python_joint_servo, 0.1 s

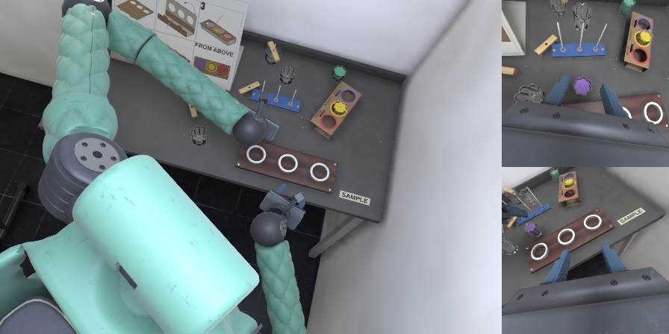R joints 6 22 -56 133 -18 -79 -136, 514 46 121, 76 21 -62, 27 -96 0, 58. L joints 55 60 -91 130 14 -82 -81, 619 278 108, 62 20 -76, 31 -95 0, 58. Torso joints 870. Base. Camera 61 -101 1349, 31 22 -93, 76 -65 10
right.servo_j([0.112, 0.385, -0.971, 2.314, -0.320, -1.385, -2.365])
right.gripper.move(0.058)
left.servo_j([0.956, 1.040, -1.587, 2.263, 0.247, -1.438, -1.406])
left.gripper.move(0.058)
torso.move(0.870)
base.move(0.000, 0.000, 0.000)

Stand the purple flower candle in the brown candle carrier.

left.servo_j([0.951, 1.038, -1.589, 2.251, 0.242, -1.428, -1.406])
